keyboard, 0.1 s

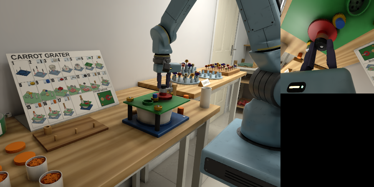R 85 178 745, 0 100 1, -96 0 -29, 25. Camera 328, 0 28 96, 100 -2 0

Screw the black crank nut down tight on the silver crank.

> w3 e12 x8
